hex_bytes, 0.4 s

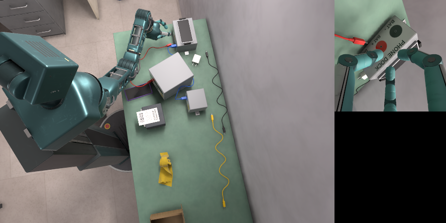R -8 1146 694, 65 69 33, 59 -72 36, 30, tips 0 -23 153, 21 12 152, -20 12 152. Base. Camera 1253, 0 98 19, 100 0 0

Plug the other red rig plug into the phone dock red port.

80382D7E77AF88C474CC6800800800800800800800800800800800800
